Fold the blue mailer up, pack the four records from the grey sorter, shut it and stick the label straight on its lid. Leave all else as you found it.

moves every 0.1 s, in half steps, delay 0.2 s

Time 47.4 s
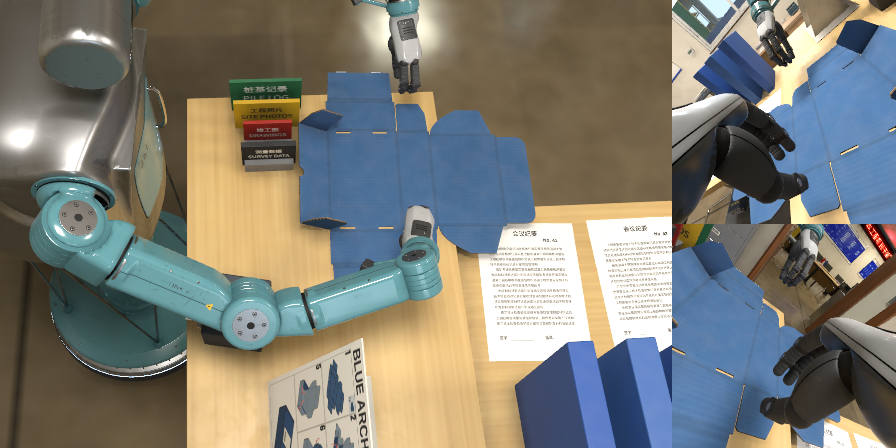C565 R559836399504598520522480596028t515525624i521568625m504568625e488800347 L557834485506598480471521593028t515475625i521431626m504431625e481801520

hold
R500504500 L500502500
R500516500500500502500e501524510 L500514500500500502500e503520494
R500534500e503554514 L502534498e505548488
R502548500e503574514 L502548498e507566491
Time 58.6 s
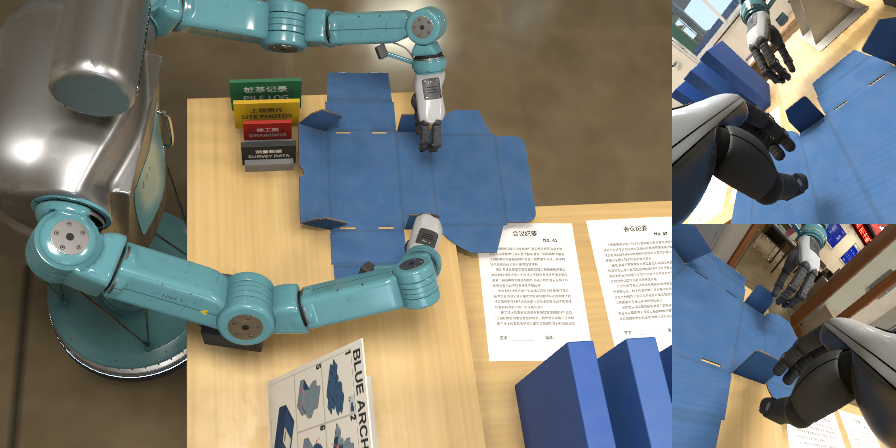C565 R563836395507598520533478592028t515525624i521569626m504568625e486808352 L567836453505598480480521596028t515475624i521431626m504431625e496811498

hold
hold
hold
Le500492516
Le501486526
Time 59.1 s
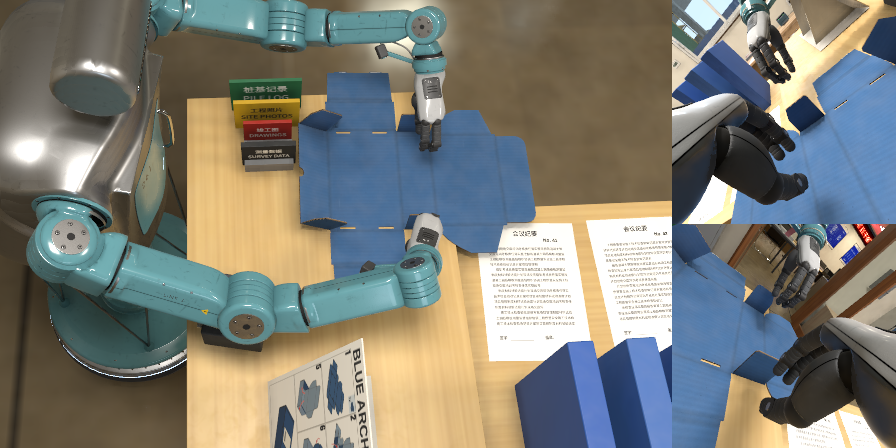C565 R563836395507598520533479592028t515525624i521569626m504568625e487808352 L567836453505598480480521596028t515475624i521431626m504431625e496811498

Le501482528
Le501482526
Le500484522
hold
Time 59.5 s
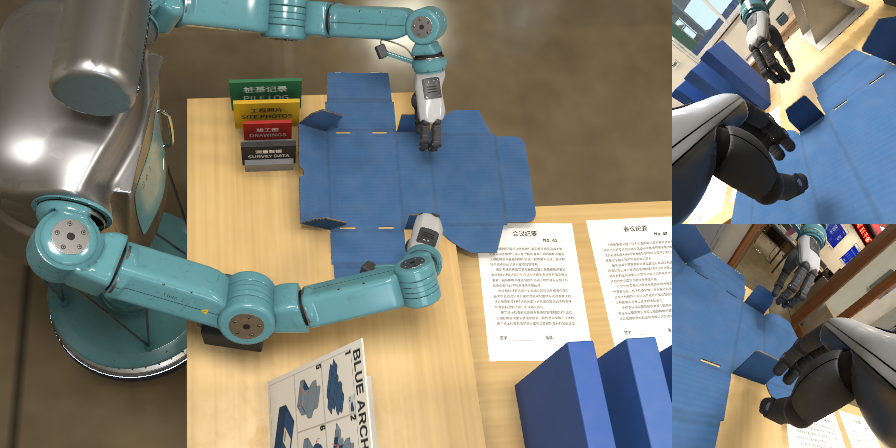C565 R563836395507598520533479592028t515525624i521569626m504568625e486808352 L567836453505598480480520596028t515475624i521431626m504431625e496809502

hold
hold
hold
Re500492486
Re501484474
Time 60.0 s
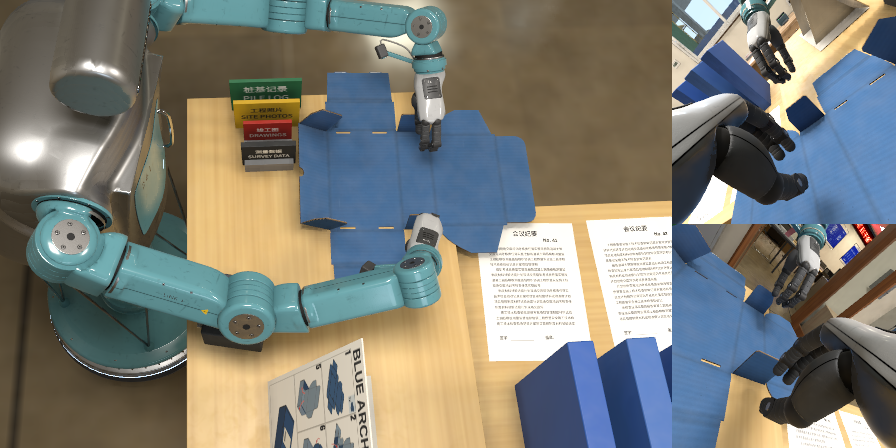C565 R563836395507598520533479592028t515525624i521569626m504568625e486808352 L567836453505598480480521596028t515475624i521431626m504431625e496807505

Re501480472
Re501478476
Re502478478
Re502476478
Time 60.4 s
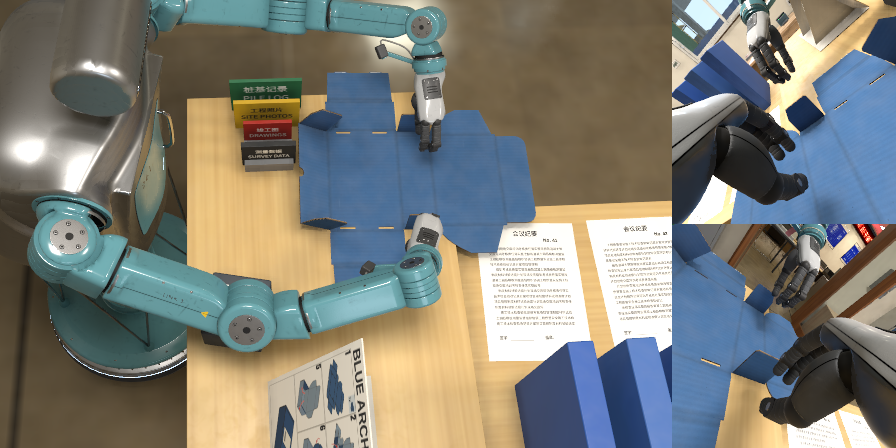C565 R563836395507598520533479592028t515525624i521569626m504568625e487805348 L567836453505598480480521596028t515475624i521431626m504431625e497807504

Re502476480
hold
hold
hold
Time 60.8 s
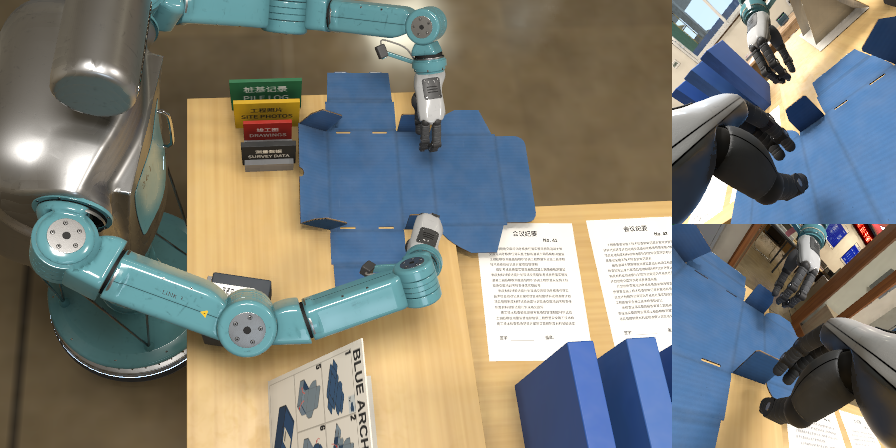C565 R563836395507598520533479592028t515525624i521569626m504568625e487800343 L567836453505598480480521596028t515475624i521431626m504431625e497807504

R492496502496520504500t500496500i500503500m500504500e489500468 L470498501510488504500
R482494506492542508500t500491500i500509500m500510500 L438500501518474508500
R470490511488558512500t500486500i500514500m500514500 L412506500522466508500
R466490513488566514500t500483500i500517500m500517500 L408514494522464510500
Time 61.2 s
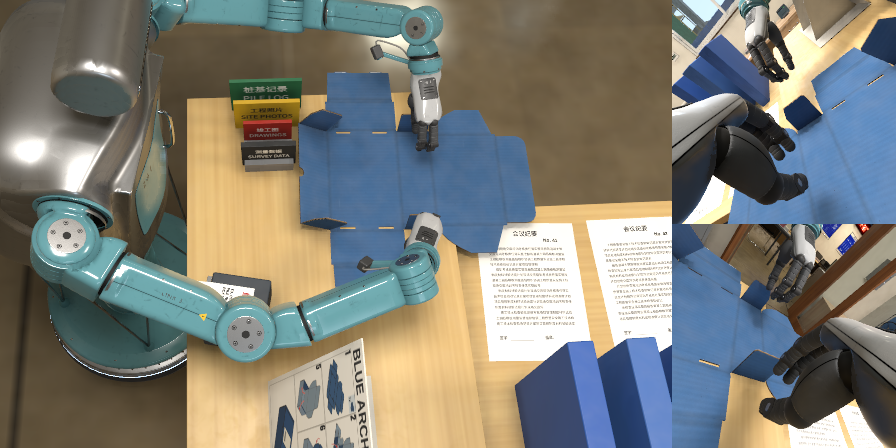C565 R562835395507598517542482589032t515524624i521570626m504570626e486799341 L563836453504599485474516595028t515475624i521431626m504431625e495808507

R468488513488570516500t500482500i500517500m500517500 L424534486516472508500
R470490513488572516500t500482500i500517500m500517500 L448548479508482506500
R472492507490574516500 L465558477504488502500
R474498501492574516500 L473560475500490502500
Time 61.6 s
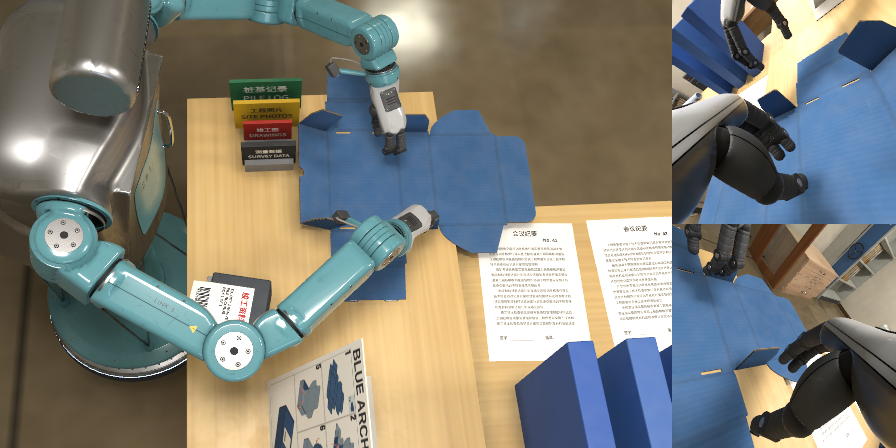C565 R555833397502600505579495561072t515504625i521591626m504590626e483797331 L546841452501600499453501588028t515475624i521431626m504431625e487816518

R478506490498574516500 L479558476500494500500
R480516482502574516500 L484552480500496500500
R479522476506574518500e504504510 L490540488
R481524472508572518500e502506510 L496530496500498500500
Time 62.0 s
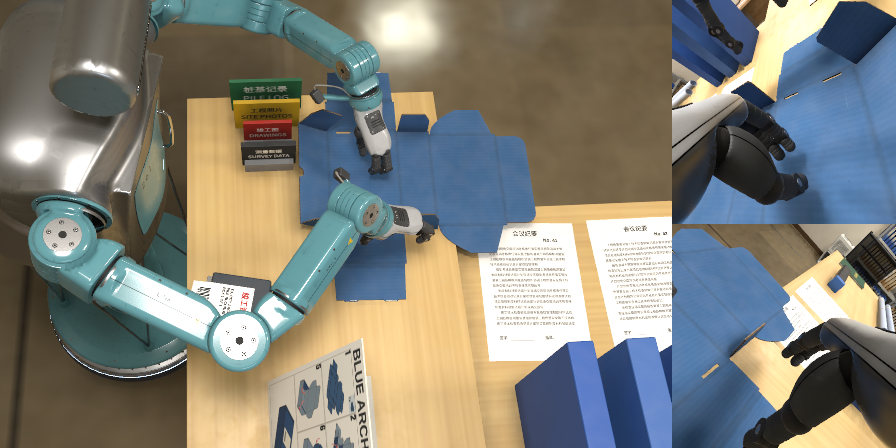C565 R550834396493600503599507512090t515494625i521599626m504599626e485794334 L541853447500600500447500585028t515475624i521431626m504431625e482822518

R481524472508572518500e502510510 L500522500
R479524472508572516500e502514512 L500518500
R481526472508572516500e502516510 L500524502
R483526472508572518500e500516512 L500530502
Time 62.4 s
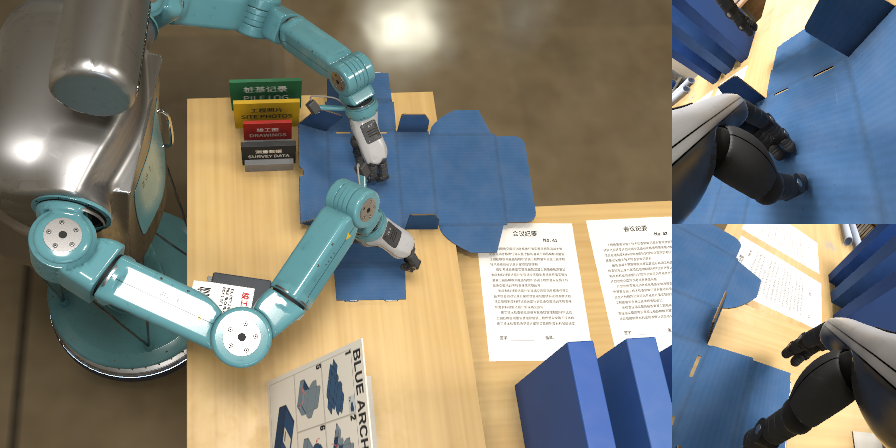C565 R545838391485598515590520461090t515494625i521599626m504599626e485796336 L540857446501600500446501584028t515475624i521432626m504431625e480825517

R481528472508572518500e500518510 Li499499500
R483524472506570516500e498516508
R485522476506560514500e500504502 Li499498500
R490516482504548512500e502488496 Lt500498500i500501500m500501500
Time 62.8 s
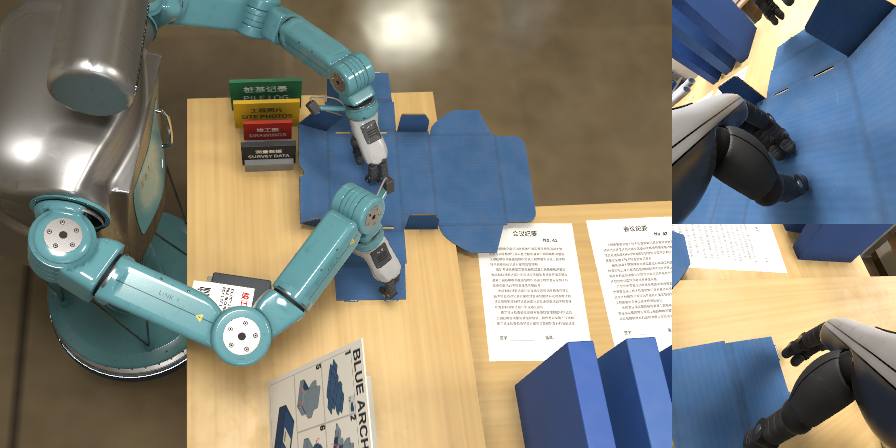C565 R541843386485595529556532424090t515494625i521599626m504599626e485799337 L540858445501600500446501584029t515476624i521433625m504431625e480825517

R496510490502528508500e502486494 L498530504t501494499i500504499m500502499
R502504496 Lt501489498i500507499m500504499
Lt501487498
Li500506499
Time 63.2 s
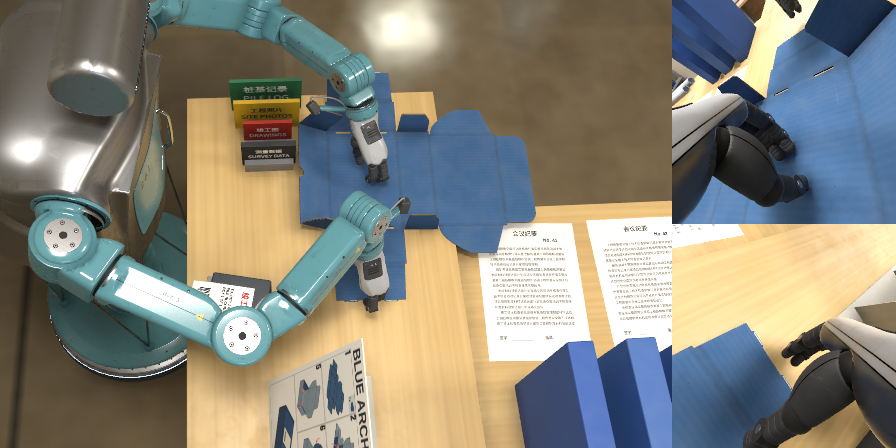C565 R539846383488593536529538412090t515494625i521599626m504599626e485799337 L541858445501600500446500584028t515476624i521433625m504433625e481825517

Lt500490498
Lt500493499i500499500m500499500
Lt500496500i500497501
R506502500 Lt500498501i500495501m500498501
Lt500499501i500495501m500498501
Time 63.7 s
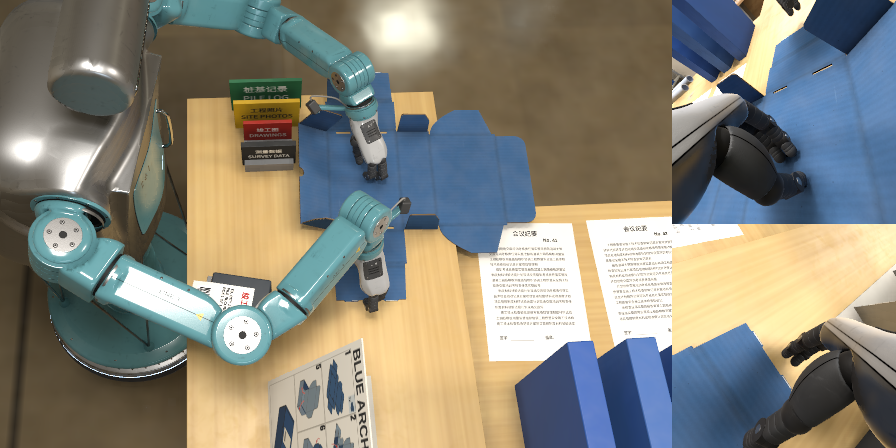C565 R539846383488593535530537412090t515494625i521599626m504599626e485798337 L540858446500600501446499584020t516473623i521439624m504435624e481825517

Li500495501
R504502500 Lt500499500
Lt500499500
hold
R504510502500502494500 Lt499500500i500497500m500498500
R508524506502506484500 Li500497501
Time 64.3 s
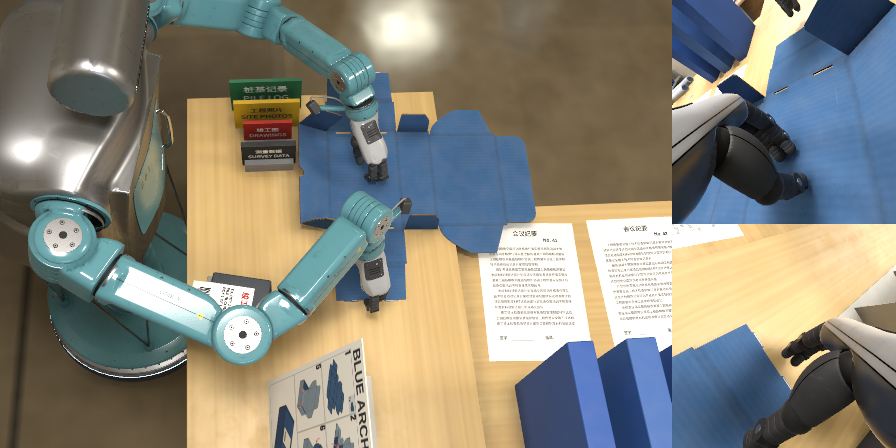C565 R539846382488593535530538412090t515494625i521599626m504599626e485798337 L540858446500600501446500584024t516474624i521436625m504434625e481825517

R508534508502508478500
R506532506502508482500 Lt500496500i500499500m500501500
R504524508 Lt500492499i500501500m500502500
R504516512500502496500 Lt500490499i500502500
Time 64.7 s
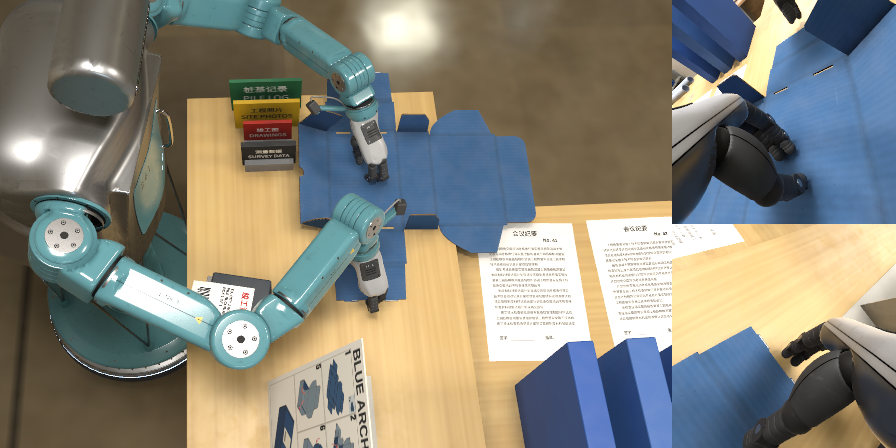C565 R540850384498593536530535411090t515494625i521599626m504599626e484801336 L540858446500600500446500584026t515475624i521436624m504432625e481825517

R502510516
R502506516 Lt500492499
R502504514 Lt500494499i500501500
Lt500496499i500499500m500499500
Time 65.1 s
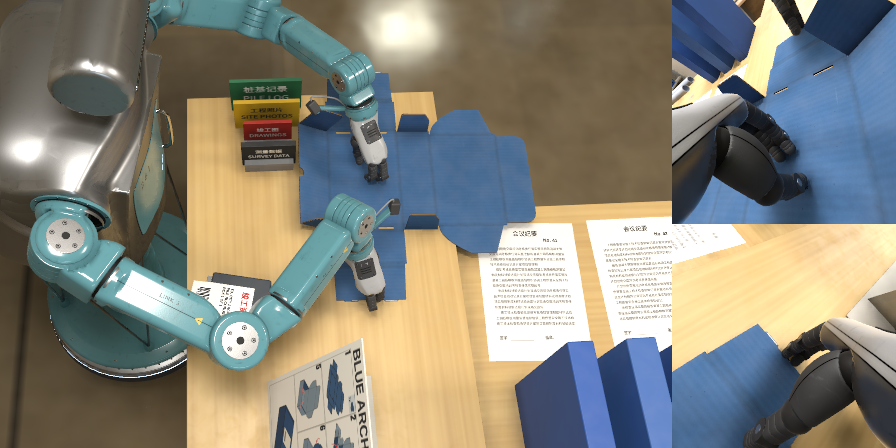C565 R541853386503593537530534411090t515494625i521599626m504599626e483804337 L540858446500600500446500584024t515474624i521436625m504434625e481825517

Lt500497500
Rm500495501 Lt500498500i500498500m500498500
Rm501494501
Lt500496500i500499500
R502504504m501493501 Lt500494499i500501500m500501500
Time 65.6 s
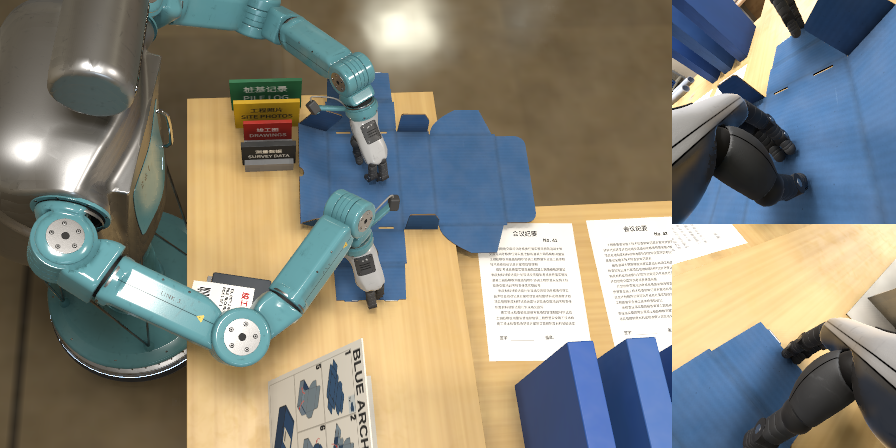C565 R541853387504593536530533410092t515494625i521599626m504603625e484804338 L540858446500600501446500584025t515474624i521435624m504433625e481825517

R502502506m501492501 Lt500491499i500502500m500502500
R502500506504498502500
R502496506m501491501
R502494506504498502500m501490500 Lt500493499i500501500
R502490506504496502500m501489500 Lt500495499i500499500m500499500
R504486506504496504500m501488500 Lt500497500
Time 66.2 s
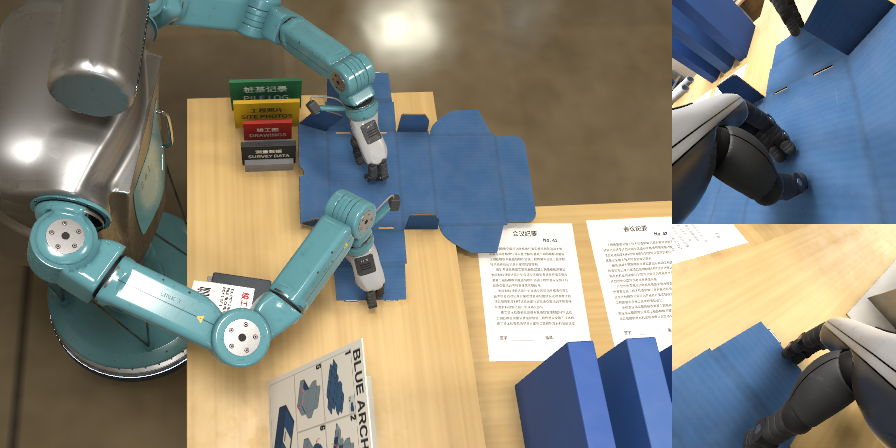C565 R541852387503593536530534411092t515494625i521599626m504603625e484803338 L540858446500600501446500584024t515474624i521436624m504434625e481825517

R502484506506496504500m501487501 Lt500498500i500498500m500498500
R502480508506494504500
R502476510506494504500m501487501 Lt500496500i500499501
R502472512506494506500m500487501 Lt500494499i500501500m500501500
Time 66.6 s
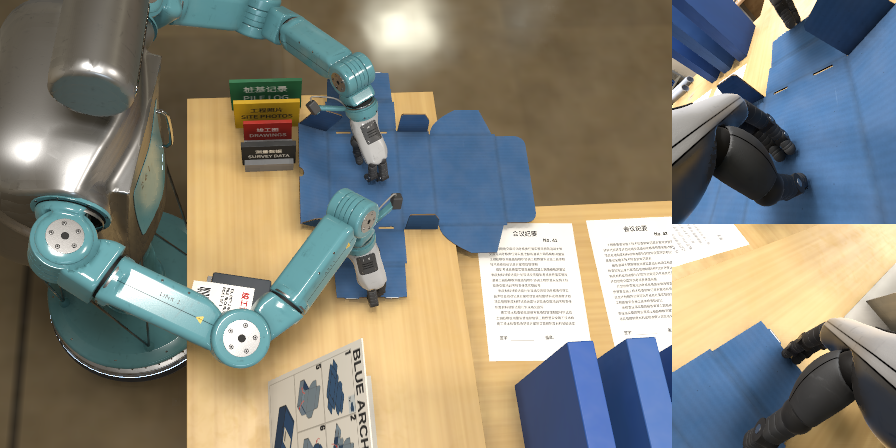C565 R540849387501592538531536412092t515494625i521599626m504602625e484802337 L540858446500600501446499584025t515474624i521436624m504433624e481825517

R502474512508494506500m501487500 Lt500492499i500502500m500502500
R502484510m500487500
R502496508504496502500 Li500501500
Lt500494499
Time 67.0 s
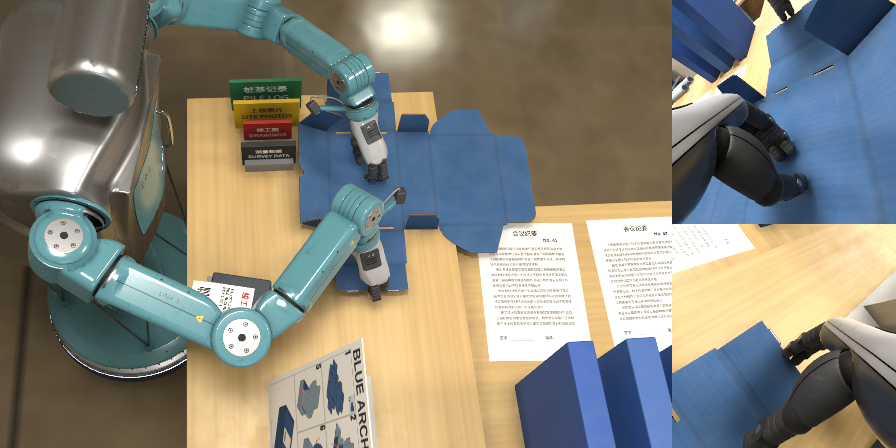C565 R540843388497591541533540414090t515494625i521599626m504600625e485800337 L540858446500600501446500584024t515474624i521436624m504434624e481825517

Lt500495499i500499500m500499500
Lt500497500
R500496510504498502500 Li500498500m500498500
R500480514506496506500 Lt500495500i500500501m500499500
R500468520510492508500m500489501e508478506 Lt500492499i500502500m500501500
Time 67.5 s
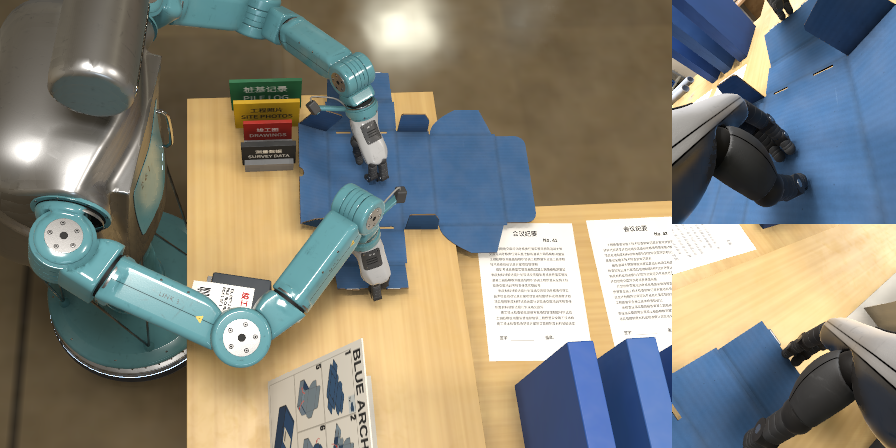C565 R540843388496591541533540415090t515494625i521599626m504599625e485799337 L540858446500600501446500584025t515475623i521436624m504434624e481825517

R501462524510490510500e510472508 Lt501491499
R502460520510492510500m500506501e510464508 Lt500492499
R504462522510492510500m500510500e510464510 Lt500494499i500501500
R505464526508492508500 Lt500496500i500499500m500499500
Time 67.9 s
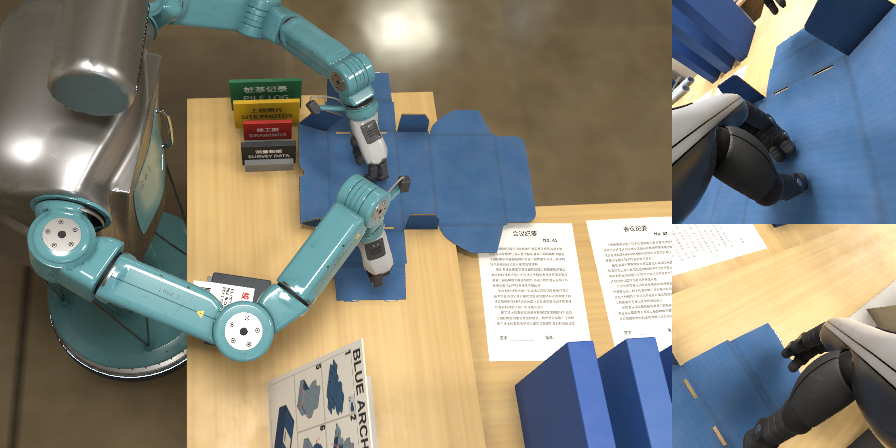C565 R540835392489588545536546419085t515494625i521599626m504588626e486795338 L540858446500600500446500584024t515474624i521436625m504434624e481825517

R503466528508492508500m500505499 Lt500497500
R503468530508492508500e510470520 Lt500498500i500498500
R505472532508492510500e511466524 Li500498501m500499501
R505476532508492510500e509474526
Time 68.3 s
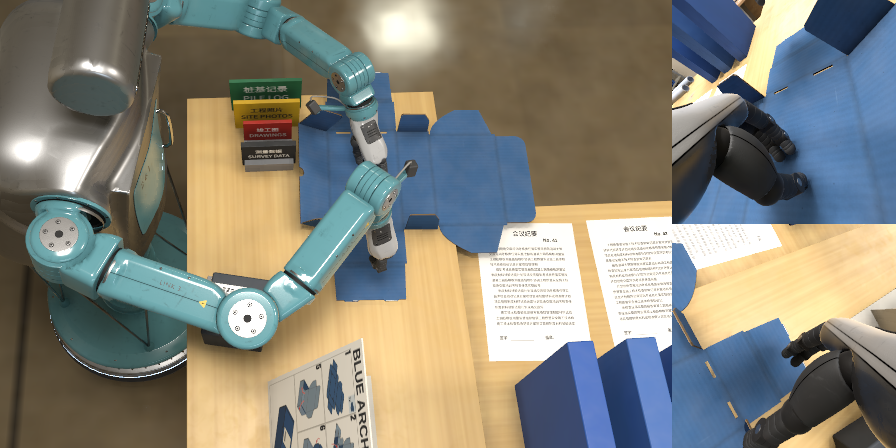C565 R539827398481584550537553424090t515494625i521599626m504599625e489789342 L540858446500600501446500584024t515474624i521436624m504434624e481825517

R505480530508492508500 Lt500496500i500500501
R505484526506494506500 Li500499500
R502490518504496506500 Lt500497500i500498500m500499500
R504498510e502490506 Lt500498500
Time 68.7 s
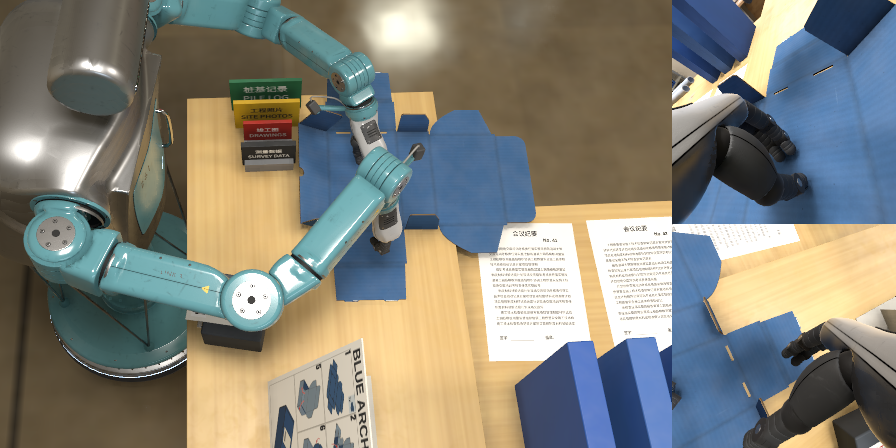C565 R539822404474580553538560429090t515494625i521599626m504599625e490784347 L540858446501600500446500584024t515474624i521436625m504434625e481825517

R504502504 Li500497500
Lt500498500i500498500
Lt500495500i500500501
Lt500492499i500503500m500501500
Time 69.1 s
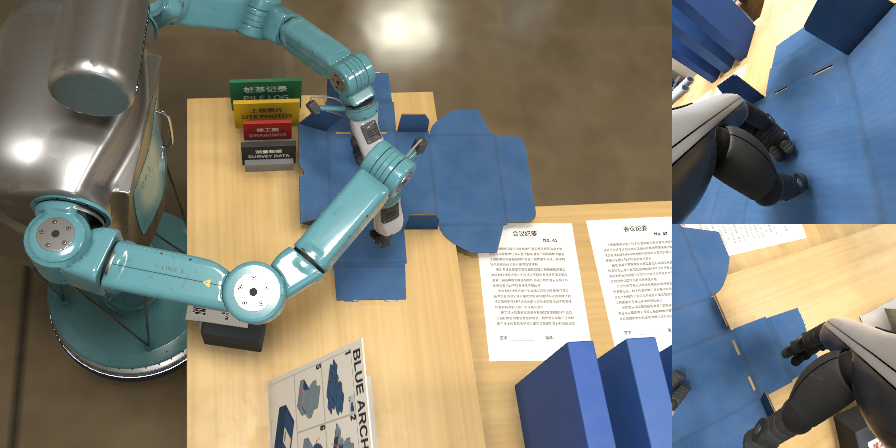C565 R539821406471579554538561430090t515494625i521599626m504599625e491782349 L540858446500600501446500584025t516474624i521435624m504433625e481825517

R504502502500498500500 Lt500490499i500504500m500502500
R504510516492486490500e502486508 L498514502t500492499i500502500m500501500
R507518536484472480500e504478522 L500494502t500494499i500501500
R505526550475460473500e507482536 L504470504498504496500t500497500i500498500m500499500
R501526556471454469500 L508444512496510492500t500506501i500495501m500497501
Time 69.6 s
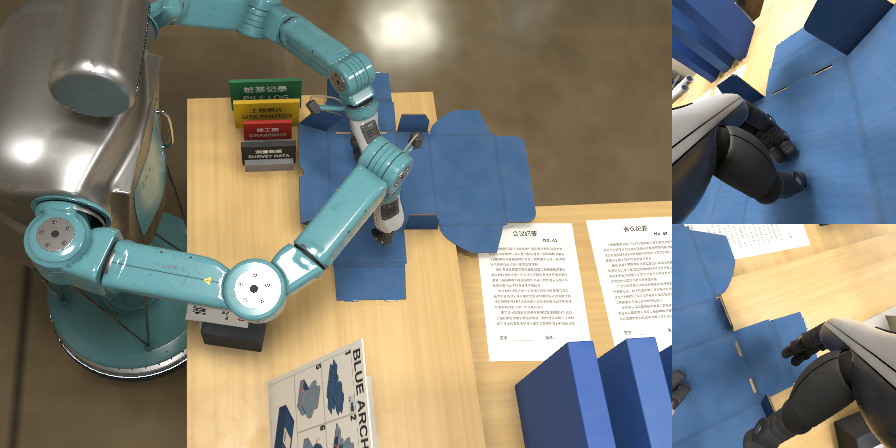C565 R539822408472582549545557431090t515494625i521599626m504599625e491781350 L540858446500600501446499584019t515470623i521437625m504435625e481825517

R499528558469454465500 L514428520496516486500
R501530560471454465500 L521424526496522482500
R501534558471452467500 L533426535496526478500
R501538556471454467500 L543436545496528478500
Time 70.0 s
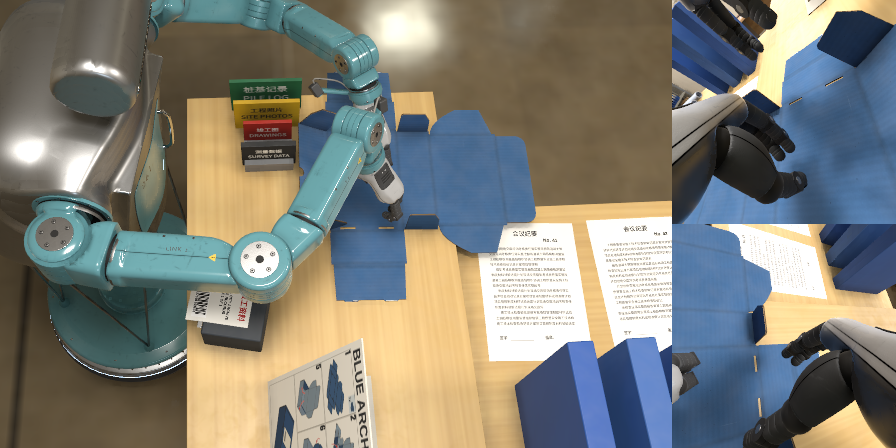C565 R540828419481596523576529442090t515494625i521599626m504599625e493778358 L543846449507600498454505588026t515473624i521432625m504432625e482821519

R501550544477466474500e499528536 L557458555495528476500
R501564528486478484500e496554520 L567480561495530476500
R500572512494490492500e496568512 L571494564495530476500
R500572504e492568502 L569498562495528476500
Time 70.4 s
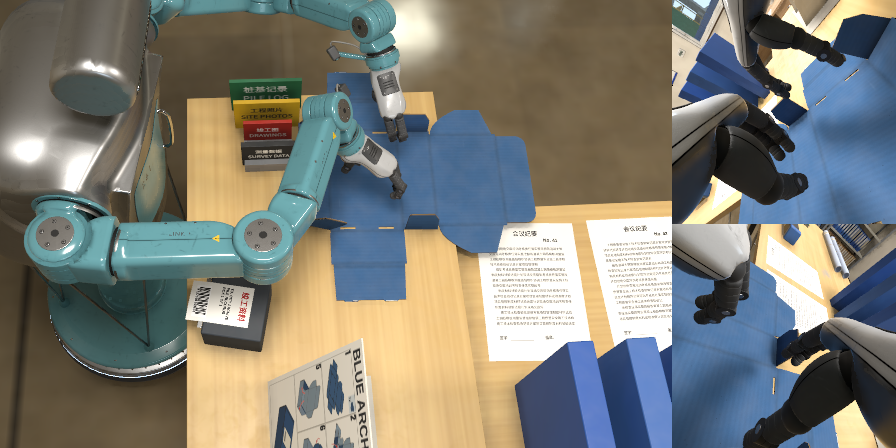C565 R541837428498600501593503464090t515494625i521599626m504599625e493781367 L553834459523597492474514596027t515474624i521432626m504432626e484815523

R500568500e490562502 L553514547498520480500
R500562498 L533528525500512488500
R500550498 L514526510500506494500
R500536500 L504512504
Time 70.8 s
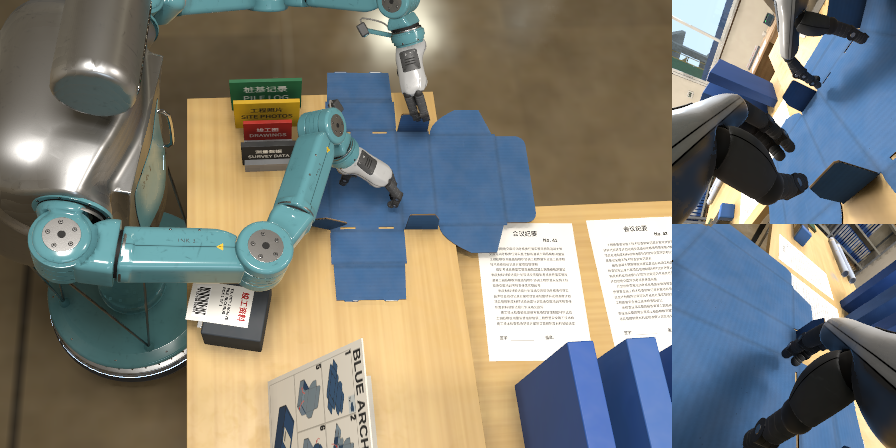C565 R541852429500600500594500466090t515494625i521599626m504599625e491794369 L566835469534593484493519598027t515474624i521432626m504432626e486812522

R498526500
R500518500e494520500
R500522500e492526500
R498528500e492526500
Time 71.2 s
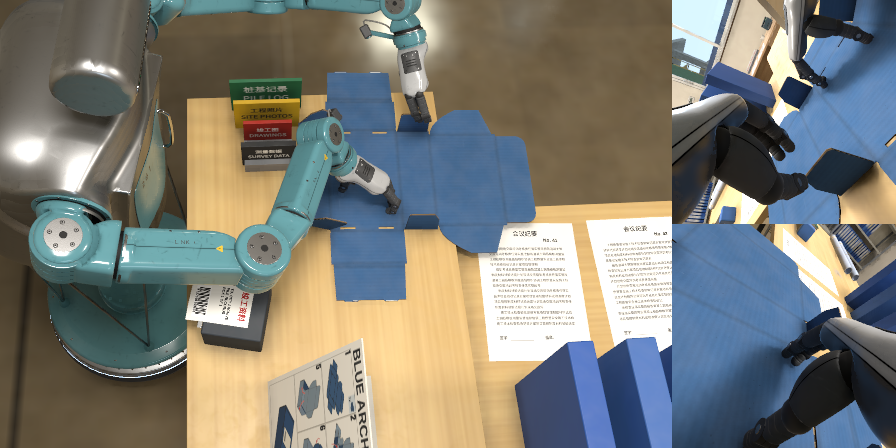C565 R541858429501600500594499466090t515494625i521599626m504599625e490799370 L567837470536592484495519598027t515474624i521432626m504432626e486813521

Ri500500499e494520500
Rm501501502
Rt501502500
hold
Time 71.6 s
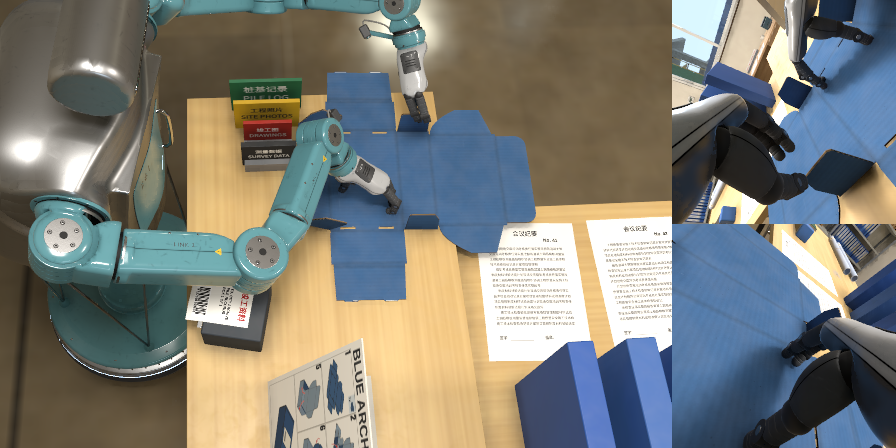C565 R541858429502600500594498466091t515493624i521599626m504599624e489802370 L567837470536592484495519598027t515474624i521432626m504432626e486813521

Rm501502502
hold
Rt501503501
L506502502
Rm502502502 L508502502
hold
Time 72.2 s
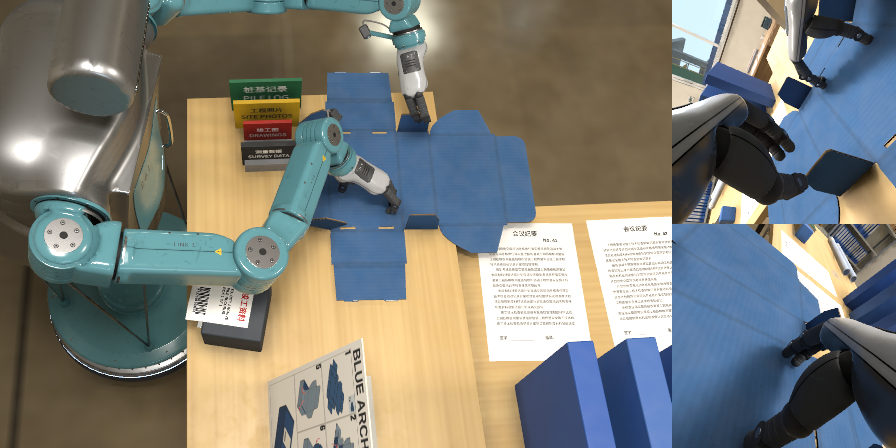C565 R541858429502600500594498466091t515493624i521599625m504599625e489802370 L567837470536592484495519598027t515474624i521432626m504432626e486813521

Rt502503501
hold
Rt502504501m502503502
L502512500
L502530500
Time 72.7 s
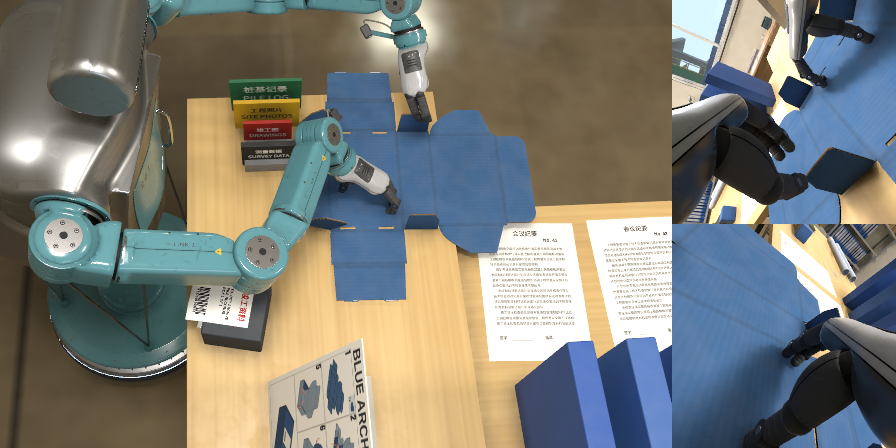C565 R541858429502600499594498466090t515494624i521599625m504599625e489802370 L567837470536592484495519598027t515474624i521432626m504432626e487813521

L504546502
R500530498502498506500 L504550502
L504542502
L504524500
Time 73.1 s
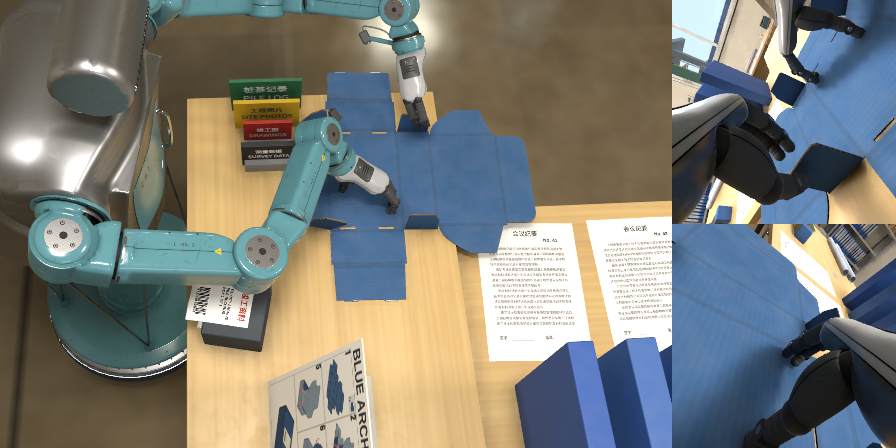C565 R541858429502600499594498466090t515494624i521599625m504599626e489802370 L567843471536592484495519598027t515474624i521432626m504432626e486815520

hold
Rm502504501
Rt501505501
hold
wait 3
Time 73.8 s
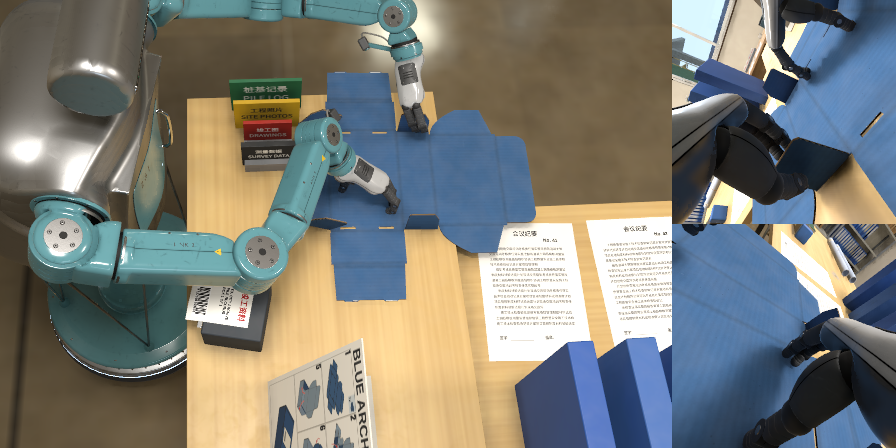C565 R541858429502600499594498466090t515494624i521599625m504599626e489802370 L567847470536592484495519598027t515474624i521432626m504432626e485817520

hold
Lt500495500i500506500m500506500
Rm502504500
Lt500495500i500506500m500506500
Lt500496500i500506500m500506500
Rm502505501 Lt500497500i500506500m500506500
Rt501505501 Lt500496500i500506499m500506499
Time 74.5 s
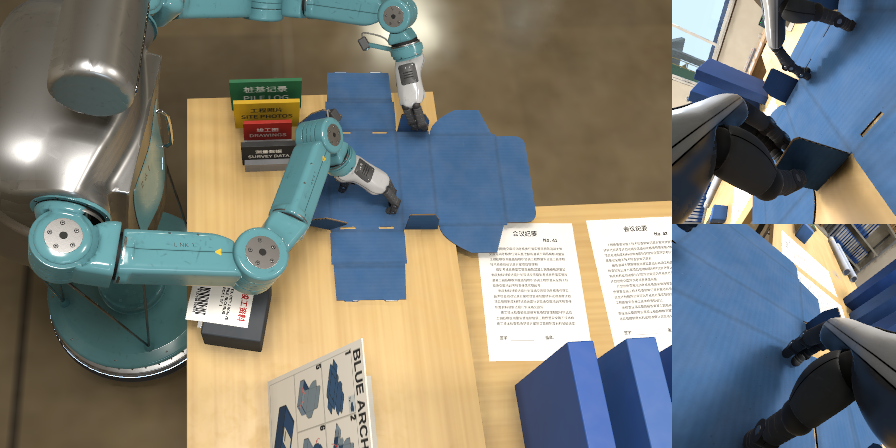C565 R541858429502600500594498466090t515494624i521599625m504599625e489802370 L567847470536592484495519598016t515470624i521438626m504438626e485817520

Lt500496500i500506499m500506499
Lt500496500i500506500m500505500
Rt501505501 Lt500496500m500505500
Lt499496500i500504500
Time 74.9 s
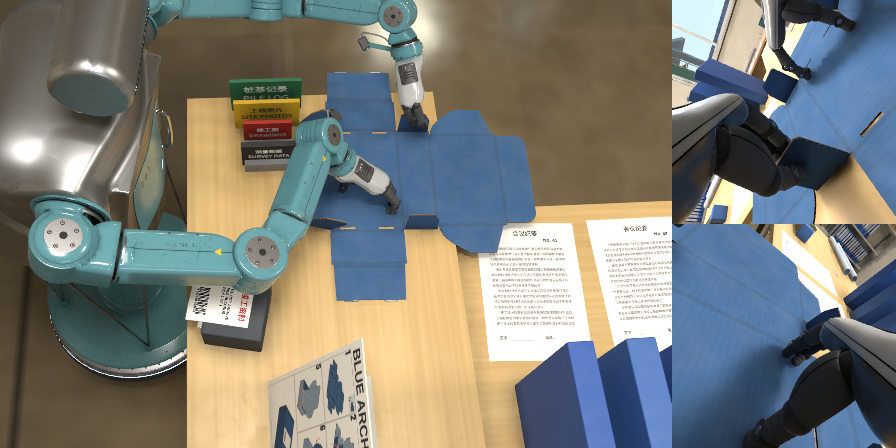C565 R541858429502600500594498466090t515494624i521599625m504599625e489802370 L567847471536592484495519598005t516465624i521446625m504446625e485817520

Rt501506501m502505502 Lt500497499i500502499m500501499
Lt500492497i500505497m500502498
Lt501487495i499507496m500504497
L504504500t501486495i499508497
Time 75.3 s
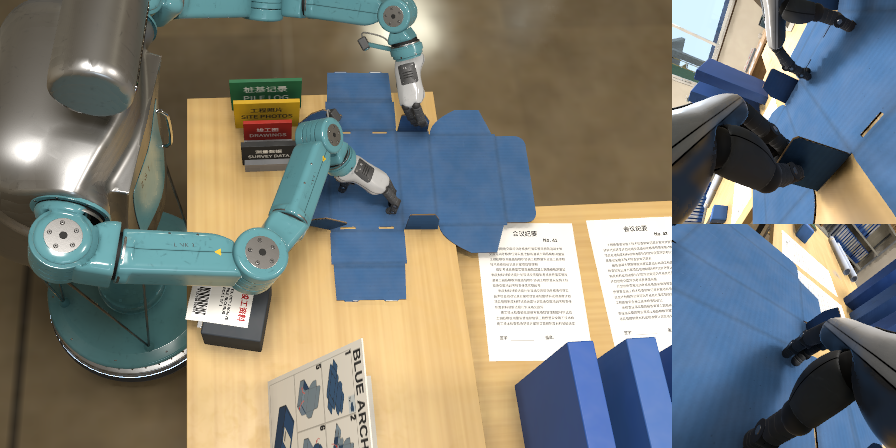C565 R541858429502600500594498466090t515494624i521599625m504599625e489802370 L567847471536592484495519598001t515464625i521449625m504447626e485817520

Lm500505498
L502502500500500502500
L490494500500500506500
L474486501500500514500
L460486499500500518500
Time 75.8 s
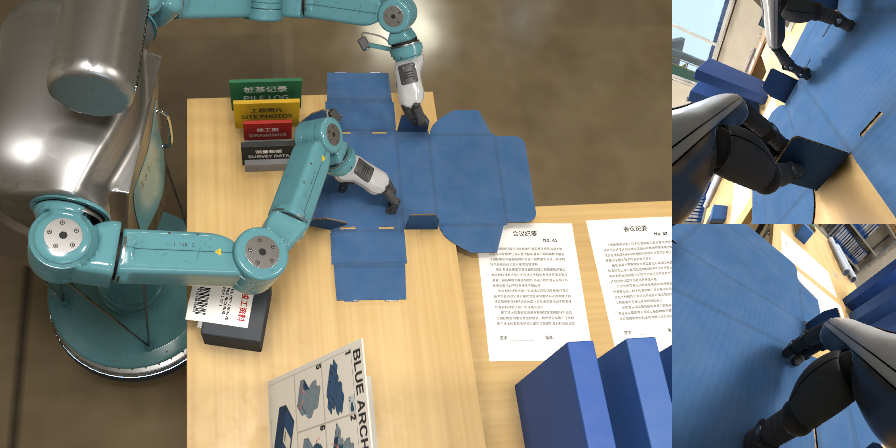C565 R541858429502600499594498466090t515494624i521599625m504599625e489802370 L567847471536592484495519598000t515462624i520449625m504448625e485817520

Rm503505501 L456490497498500518500
R500530498 L454496499498500518500
Rt504506502m502505501 L454504499498500520500t505487496i500508496
L454514499500502520500
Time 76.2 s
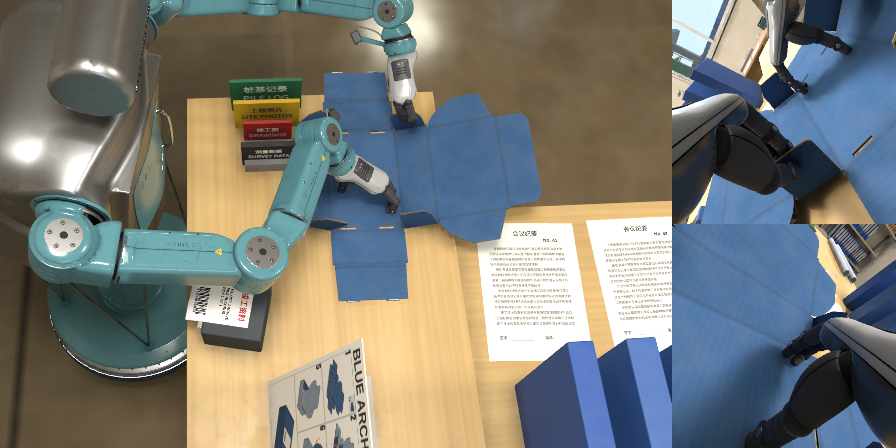C565 R541858429502600499594498466090t513494624i521599625m505599625e489802370 L559845471527595484493518598000t513462624i520449625m504448625e483816523

Rt505507502 L458524497498502520500
L462532497498502520500
Rt506507502m501506501 L470538499500500518500t507488496i499509496e490506508
L486538496500500522500
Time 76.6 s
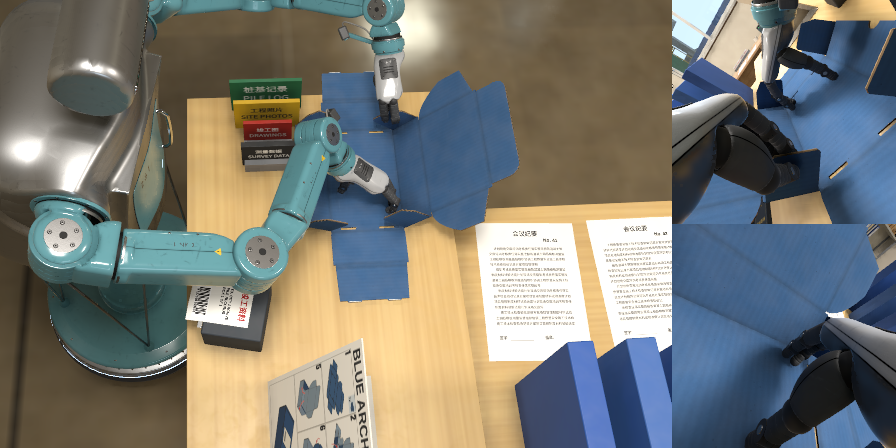C565 R541858429502600499594498467090t513494624i521599625m505599625e489802370 L550845470515597483491519598000t512461623i521449625m504448625e480817526

Rt506506501m500505501 L500538492499500528500
Rt506506501 L512538490499502530500
L518538490501502530500t503490497i498511496
Rt507506501 L520538490501500530500
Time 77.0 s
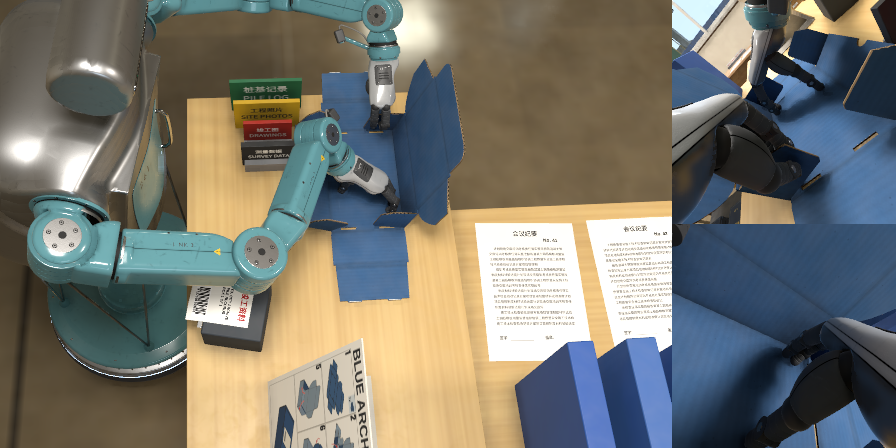C565 R541858429502600499594498467090t514495625i521599625m505600625e489802370 L545850469501598482488518598000t516461623i522448625m504448625e480818525

L518538492501500526500t497492497i498514494
Rt506505501m500504501 L510540496502500518500
Rm499504501 L506542498
L504546502t496491497i500511496
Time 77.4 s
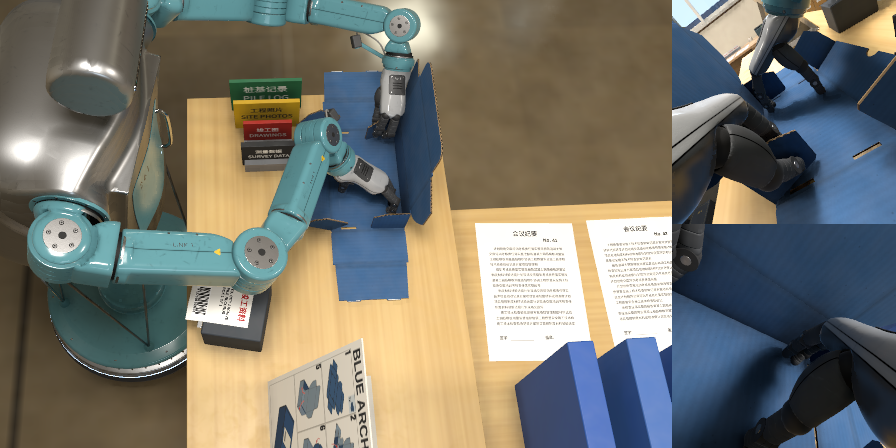C565 R541858429502600500594498467090t515495625i521599625m505600625e489802370 L547854467482596480485517597000t521459623i520446626m504450624e488816516

Rm499503501 L504546502
Rt506504501 L504538502
hold
L502536504
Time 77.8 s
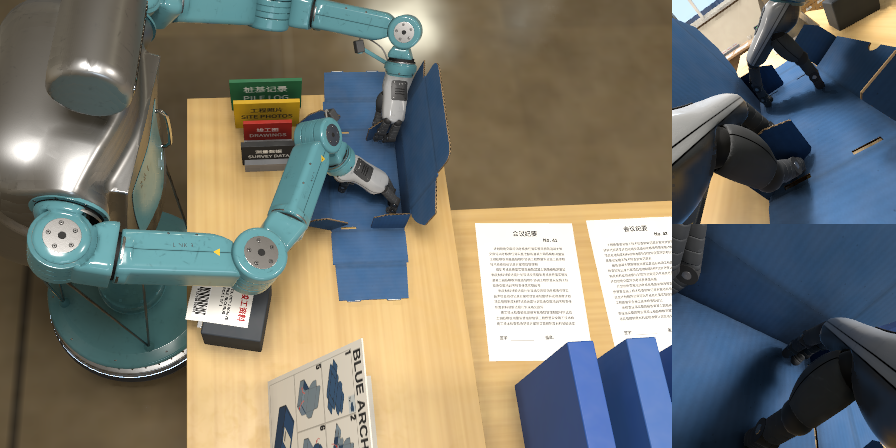C565 R541858429502600500595498467089t515495625i521599625m505601625e489802370 L548857466480596480485517597000t521459623i520447626m504452623e489816513

Rm499502500
Rt506503500
R502520498
R498502498t506503500m499501501
R496478494502506504500t505502501
